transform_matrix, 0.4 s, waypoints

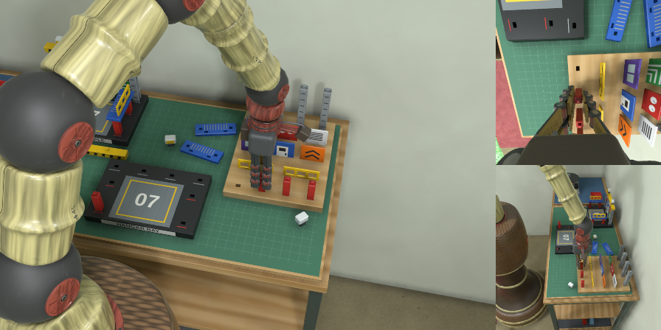R 536 -242 77, 0 0 -100, 100 -3 0, 15. Base. Camera -284 -338 1094, 64 10 -76, 16 -99 1
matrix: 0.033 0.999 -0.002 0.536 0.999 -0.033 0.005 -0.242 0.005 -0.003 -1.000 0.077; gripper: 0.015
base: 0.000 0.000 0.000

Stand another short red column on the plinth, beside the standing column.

matrix: 0.035 0.999 -0.003 0.536 0.999 -0.035 -0.003 -0.241 -0.003 -0.003 -1.000 0.089; gripper: 0.007
base: 0.001 0.000 0.000
